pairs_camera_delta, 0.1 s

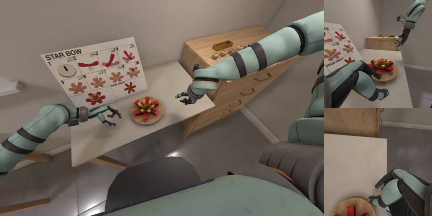R 87 -44 530, -68 5 73, 66 47 58, 14, tips 13 20 105, 13 58 105, 5 36 62. L -213 57 505, 62 63 47, -45 78 -44, 18, tips 13 -18 104, 13 -61 106, 6 -37 62. Base. Camera 552, 3 -53 -84

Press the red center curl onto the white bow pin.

R: position x=+0 y=+0 z=+0 rotation rx=+0.0 ry=-0.1 rz=+0.0 grip=+1 thumb thumb_x=+0 thumb_y=+0 thumb_z=+0 index index_x=+0 index_y=+0 index_z=+0 middle middle_x=+0 middle_y=+0 middle_z=+0 | L: position x=+2 y=+0 z=+0 grip=-1 thumb thumb_x=+0 thumb_y=+1 thumb_z=+0 index index_x=+0 index_y=+0 index_z=+0 middle middle_x=+0 middle_y=+0 middle_z=+0 | base forward=+0 left=+0 turn_left=+0.0
